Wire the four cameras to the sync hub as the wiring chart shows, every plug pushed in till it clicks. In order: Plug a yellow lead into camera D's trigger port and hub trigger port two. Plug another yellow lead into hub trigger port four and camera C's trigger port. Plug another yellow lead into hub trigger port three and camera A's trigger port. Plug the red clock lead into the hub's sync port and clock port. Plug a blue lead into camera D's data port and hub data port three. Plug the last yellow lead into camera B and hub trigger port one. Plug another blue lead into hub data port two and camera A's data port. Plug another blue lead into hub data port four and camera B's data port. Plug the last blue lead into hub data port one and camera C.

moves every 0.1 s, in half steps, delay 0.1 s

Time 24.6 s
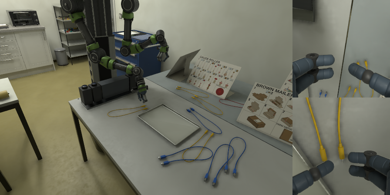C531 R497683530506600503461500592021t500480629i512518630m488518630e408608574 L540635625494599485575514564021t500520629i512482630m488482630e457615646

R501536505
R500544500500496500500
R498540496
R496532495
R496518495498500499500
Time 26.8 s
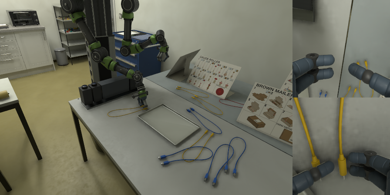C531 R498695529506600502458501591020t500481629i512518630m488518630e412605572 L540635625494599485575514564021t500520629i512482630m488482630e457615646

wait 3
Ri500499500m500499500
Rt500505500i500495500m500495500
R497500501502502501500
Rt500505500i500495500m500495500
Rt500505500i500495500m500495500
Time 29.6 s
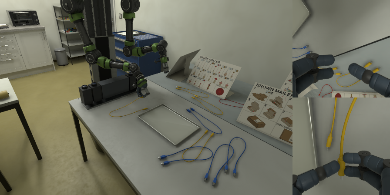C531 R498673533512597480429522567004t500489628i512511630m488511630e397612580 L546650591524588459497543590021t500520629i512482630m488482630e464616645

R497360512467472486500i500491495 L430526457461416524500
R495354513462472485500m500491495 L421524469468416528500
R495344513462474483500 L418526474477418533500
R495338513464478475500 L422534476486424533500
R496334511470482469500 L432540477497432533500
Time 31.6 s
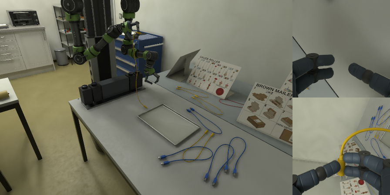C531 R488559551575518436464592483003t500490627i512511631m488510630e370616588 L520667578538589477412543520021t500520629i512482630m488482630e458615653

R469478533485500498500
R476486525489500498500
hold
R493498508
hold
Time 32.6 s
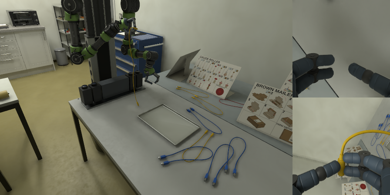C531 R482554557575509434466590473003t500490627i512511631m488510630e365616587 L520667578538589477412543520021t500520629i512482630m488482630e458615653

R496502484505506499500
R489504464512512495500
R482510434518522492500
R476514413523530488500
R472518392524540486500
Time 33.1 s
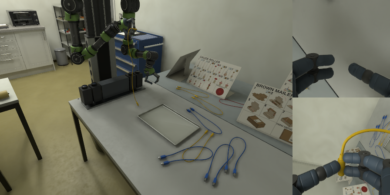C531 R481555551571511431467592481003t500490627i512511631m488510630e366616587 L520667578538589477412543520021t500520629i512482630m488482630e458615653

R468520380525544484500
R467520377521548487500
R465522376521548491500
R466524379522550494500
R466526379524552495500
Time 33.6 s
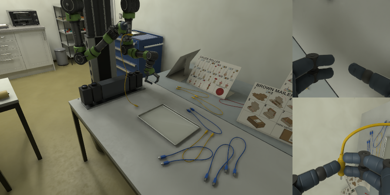C531 R474560525548519414474596507003t500490627i512511631m488510630e374616587 L520667578538589477412543520021t500520629i512482630m488482630e458615653

R467534382526554494500
R466538383528554495500 L497498501
R463544384532554493500 L490498497501500503500
R462544386534554489500 L479496488502500504500
R460544385535554479500 L458494469505500507500
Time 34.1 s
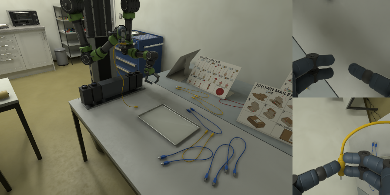C531 R466568498513536408487593534003t500490627i512511631m488510630e390614580 L520667577538589477412543520021t500520629i512482630m488482630e459615653

R458544384535554472500 L439494446506502510500
R458552388536554461500 L420492426506502513500
R459564398538550455500 L405494413505502515500
R464584422544546452500 L396492408503500518500
R471604446551540451500 L391490405504500521500
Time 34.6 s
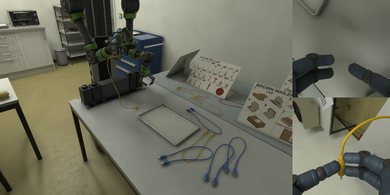C531 R457580473490560421526579556003t500490627i512511631m488510630e406607566 L507666565531593480409535522021t500520629i512482630m488482630e464616648

R477616464557536457500 L392490408505500524500
R482620471560534463500 L395490410507502525500
R483622474561534470500 L403492416509502524500
R484622475555534476500 L413492422510504522500
R482614478545534482500 L425492434510504519500
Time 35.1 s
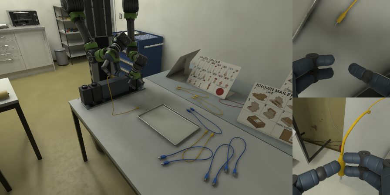C531 R452606464495589455563537568003t500490627i512511631m488510630e409601553 L483665545516598485405519524021t500520629i512482630m488482630e470615632

R485602482534532489500 L435492444507504516500
R486584488525526496500 L449494457506504513500
R491566492518520501500 L461496468504504509500
R493540496 L476496482
L489498491501502503500
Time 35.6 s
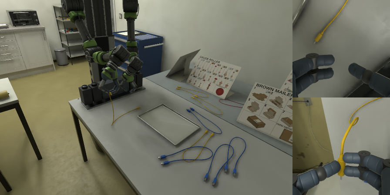C531 R449627461495598480579516559003t500490627i512511631m488510630e410596544 L470664534505599492404508527021t500520629i512482630m488482630e471613618

hold
R498498503500500500500
L501498503
hold
hold
R501498503 L501500503
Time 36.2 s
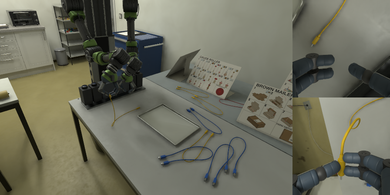C531 R449631460494598483581515557003t500490627i512511631m488510630e410596544 L468664532504600492404506529021t500520629i512482630m488482630e471612617

R502498504 L502500504
hold
L501498503
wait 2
R517498498498496499500
R539498492495490497500
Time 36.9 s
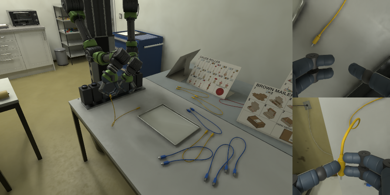C531 R449631460494598483581515557003t500490627i512511631m488510630e411596544 L468664532504600492404506529021t500520629i512482630m488482630e471612617

R567496481488484493500
R587494469477480487500
R606492457467478474500
R619488453457478462500
R632486458459476455500
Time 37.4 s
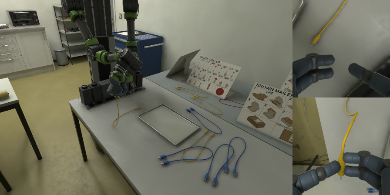C531 R464631455503596472575516564003t500490627i512511631m488510630e415592543 L468664532504600492404506529021t500520629i512482630m488482630e471612617

R641488468464472458500 L499498502500498500500
R646488487472466465500 L509500501502490501500
R648490504478460471500 L523502497503480502500
R650490520482454478500 L539506488506464501500
R648492527488452481500 L552508477508448502500
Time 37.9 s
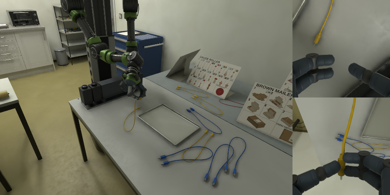C531 R492628448534582454566514574003t500490627i512511631m488510630e421589544 L469664532504600493403505525021t500520629i512482630m488482630e471612617

R646492540493452480500 L565512468508434502500
R640490550500454472500 L572516463510424503500
R629488565505458459500 L574522464509424505500
R617486574512464447500 L569526468508426507500
R600488576520474442500 L558528476506436506500
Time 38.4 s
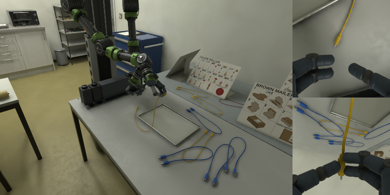C531 R528626457565570469536508593003t500490627i512511631m488510630e430581543 L484667525502600502403502476021t500520629i512482630m488482630e476610611

R586490570526484446500 L543530481504446505500
R569492556527490458500 L530528487502458504500
R556494544524494470500 L518526492501468503500
R533496526 L510516499500480500500
hold
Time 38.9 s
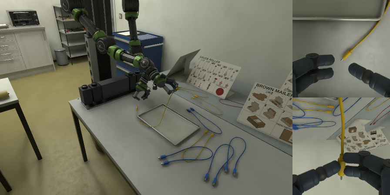C531 R547625470587547487523483596003t500490627i512511631m488510630e433578544 L493673521496600506419500441021t500520629i512482630m488482630e480609609

L499500502
R495496504501500498500
hold
hold
hold
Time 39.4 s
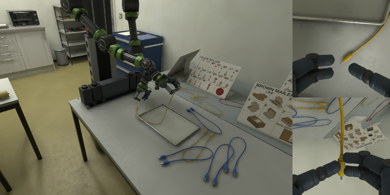C531 R550624472590543490521478595003t500490627i512511631m488510630e435576544 L494675520496600506423500436021t500520629i512482630m488482630e480609609

hold
R495496501
L497498501
hold
hold
hold
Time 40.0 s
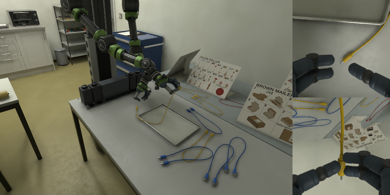C531 R550624472590543490521478595003t500490627i512511631m488510630e434577544 L494675520496600506423500437021t500520629i512482630m488482630e480609609

L495502504500508500500
L493508508500518500500
L484516507500536500500
L476524502500550500500
L469528498500560500500
L466530499499564502500
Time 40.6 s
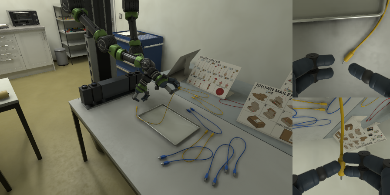C531 R550624472590543490521478595003t500490627i512511631m488510630e434577544 L492677521497600506412500452021t500520629i512482630m488482630e480608607

L469528501499560502500
L475524504500554500500
L480518502500542500500
L485514503500532500500
L490506501500518500500
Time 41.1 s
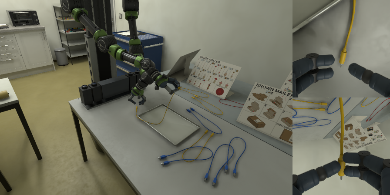C531 R550624472590543490521478595003t500490627i512511631m488510630e434577544 L486684521500600507400500493021t500520629i512482630m488482630e480604599

hold
hold
hold
L501510505
L502524508
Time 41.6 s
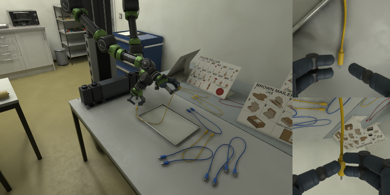C531 R550624472590543490521478595003t500490627i512511631m488510630e434577544 L485685521500600507400500501021t500520629i512482630m488482630e480603597

L501538510
L497544505
L495540501
L494532499500500500500
L496518500
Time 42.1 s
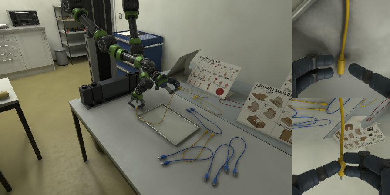C531 R550624472590543490521478595003t500490627i512511631m488510630e434577544 L485693522500600507400500501021t500520629i512482630m488482630e481602594

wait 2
Lt500501501
hold
Lt500497501i500504500m500504500
Lt500496500
Lt500496500i500505500m500505500
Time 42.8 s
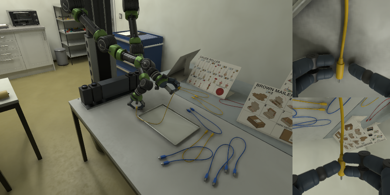C531 R550624472590543490521478595003t500490627i512511631m488510630e434577544 L485695522500600507400500501020t500519629i512482630m488482630e481600592

Lt500496500i500505500m500505500
R496496502 Lt500496500i500505500m500505500
Lt500496501i500505500m500505500
Lt500501501i500505500m500502500
Lt500499499i500501499m500501499
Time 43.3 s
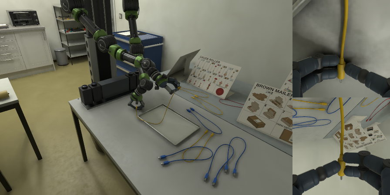C531 R550624472590543490521478595003t500490627i512511631m488510630e434577544 L485695522500600507400500501008t500513629i512489630m488488631e481600592

L499500502t500495496i500504497m500504497
Lt500490494i500506496m500508496
L499496502t500489493i500508495m500508495
R495496501 L500482500501496498500t500490494m500508496
R493496500 L502466501503496499500m500508496
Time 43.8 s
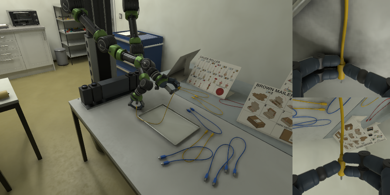C531 R550624472590543490521478595003t500490627i512511631m488510630e434577544 L485695522500600507400500501004t500511627i512490630m488490630e481600592

R490494497 L498446508498504499500
R489488496497500498500 L490436517493520500500
R484470495492502498500 L475442532485544498500
R478452499489504496500 L463456544477564496500
R467442504486504496500 L463466552468578495500
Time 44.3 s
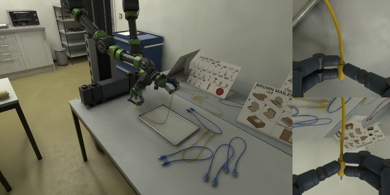C531 R549623471590542489521479595003t500490627i512511631m488510630e433579544 L484685524501600503401501510004t500511627i512490630m488490630e479606601

R457442510483504497500 L471468555462582494500
R445450515482502499500 L477468552457582491500
R436456519483502502500 L483466550455582490500
R426464520484502504500 L488464549454582487500
R420466523483504506500 L492462546456582484500
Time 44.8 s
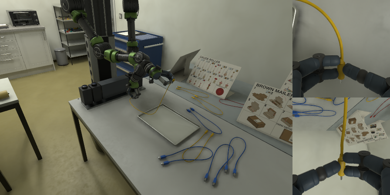C531 R541612473590540483524489597003t500490627i512511631m488510630e423592551 L478678533501597476420515559004t500511627i512490630m488490630e472614622

R414470525482504511500 L496460546461582480500
R411472527484504512500 L499458546465584477500
R406474527487504515500 L503456548471586474500
R402476529486504517500 L505456547476586470500
R400478530486504520500 L510454547482586467500
